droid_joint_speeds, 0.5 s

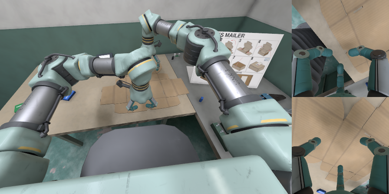R joints 98 5 -100 42 -113 109 -1, 651 -79 90, 0 0 -100, -100 -5 0, 111, tips 0 -63 146, 55 32 147, -55 32 146. L joints 87 10 -79 121 -141 131 66, 369 -15 82, 12 1 -99, 99 5 12, 44, tips 0 30 133, 26 -15 133, -26 -15 133. Torso joints 253. Base. Head -6 52. Camera 102 -9 481, 61 -6 -79, -11 -99 0

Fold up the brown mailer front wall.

[-0.15, 0.00, 0.01, 0.01, -0.02, -0.16, 0.09, 0.22, 0.000, 0.000, 0.000, 0.000, 0.000, 0.000, 0.000, 0.000, 0.000, -0.17, 0.03, -0.15, -0.01, -0.15, -0.14, 0.03, 0.69, 0.000, 0.000, 0.000, 0.000, 0.000, 0.000, 0.000, 0.000, 0.000, 0.000, 0.000, 0.000, 0.000, 0.00, 0.00]
